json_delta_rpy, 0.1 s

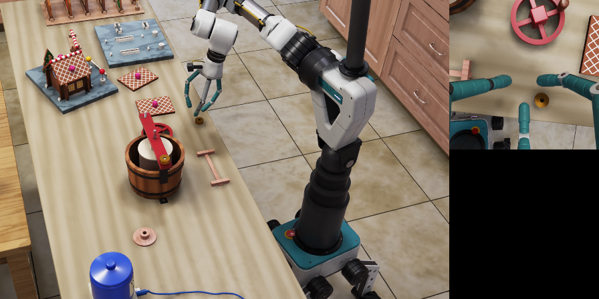R 386 -299 105, 26 -6 -96, -52 -85 -8, 39, tips 0 -25 199, 22 13 199, -22 13 199. Base. Camera 1202 1118 1435, -41 -61 -68, -86 50 6

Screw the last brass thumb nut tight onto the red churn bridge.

{"arm": {"position": {"x": -7.8, "y": -8.4, "z": -11.9}, "rotation": {"roll": 0.2, "pitch": 2.8, "yaw": 2.2}}}
